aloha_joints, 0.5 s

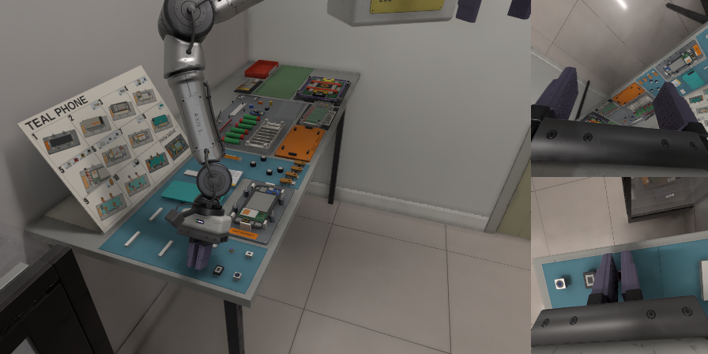R joints 62 66 -121 77 15 -26 -63, 445 -607 831, 47 -32 -82, -56 -83 0, 9. L joints 99 8 -81 96 100 -99 90, 444 -66 1290, 0 0 -100, 0 -100 0, 94. Torso joints 490. Base. Camera 1007 -599 1413, -80 20 -56, 24 97 0
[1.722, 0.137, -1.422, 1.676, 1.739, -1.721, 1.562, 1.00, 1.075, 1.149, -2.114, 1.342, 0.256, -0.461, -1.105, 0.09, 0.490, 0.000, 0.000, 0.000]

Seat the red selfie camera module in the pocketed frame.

[1.722, 0.137, -1.422, 1.676, 1.739, -1.721, 1.562, 1.00, 1.111, 1.175, -2.126, 1.386, 0.280, -0.480, -1.138, 0.07, 0.490, 0.000, 0.000, 0.000]
